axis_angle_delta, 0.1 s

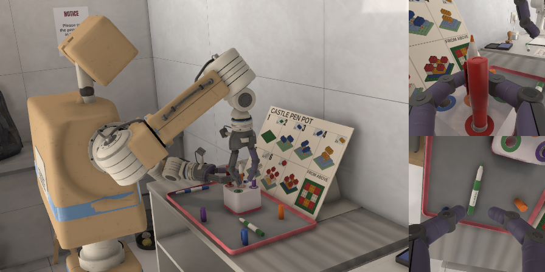R 412 -118 957, 0 0 -100, 98 22 0, 25, tips 0 -21 146, 0 21 147. L 459 5 913, 61 -79 0, -79 -61 0, 8, tips 0 9 146, 0 -16 147. Base. Camera -197 -1173 1439, 41 87 -27, 89 -44 -7

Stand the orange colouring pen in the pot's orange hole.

right position: 0.0 0.0 0.0; gripper: 2.5; thumb: 0.0 0.0 0.0; index: 0.0 0.0 0.0
left position: 0.0 0.0 -1.5; rotation: 0.13 0.05 0.99 0.1; gripper: 0.0; thumb: 0.0 -0.9 -0.3; index: 0.0 1.4 -0.5
base: 0.0 0.0 0.0
